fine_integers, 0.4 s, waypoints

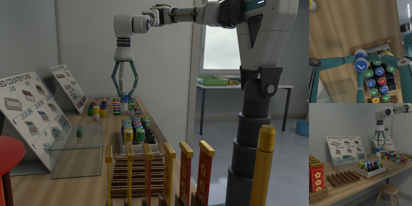R 508 -211 173, 1 0 -100, -66 75 -1, 27, tips 0 -19 198, 18 10 199, -18 10 199. Base. Camera 618 742 349, -25 -95 -21, -97 25 2
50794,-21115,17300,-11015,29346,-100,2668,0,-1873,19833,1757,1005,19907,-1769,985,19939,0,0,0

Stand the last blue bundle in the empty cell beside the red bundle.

44792,-10899,17234,-11022,29370,-2,1159,0,-670,19456,-35,-69,19220,231,-16,19139,0,0,-1
